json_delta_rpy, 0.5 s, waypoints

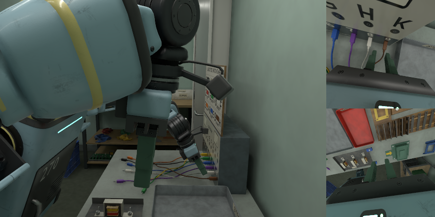R 398 -348 354, -12 1 -99, -1 -100 -1, 25. L 567 245 82, 51 -1 -86, 0 -100 2, 25. Base. Camera 433 -666 508, -3 98 -19, 100 3 0

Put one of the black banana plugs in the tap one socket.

{"right": {"position": {"x": 0.3, "y": 0.3, "z": 0.1}}, "left": {"position": {"x": -20.2, "y": 192.0, "z": 14.1}, "rotation": {"roll": 0.4, "pitch": 0.0, "yaw": -0.8}, "grip": 0.20}, "base": {"forward": -0.1, "left": 0.0, "turn_left": 0.0}}
